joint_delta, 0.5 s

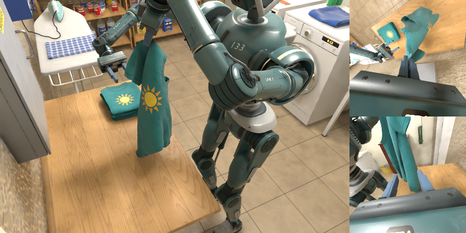R joints 98 61 -118 86 -2 73 -108, 453 -203 326, -14 96 -22, 99 15 1, 51. L joints 111 19 -60 90 -74 102 -138, 406 0 564, 17 -36 -92, 63 75 -18, 3. Torso joints 487. Base. Camera 641 690 928, -31 -67 -68, -91 42 0

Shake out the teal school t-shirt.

R477453511462507531487500 L488496520524482496339502 B500500500
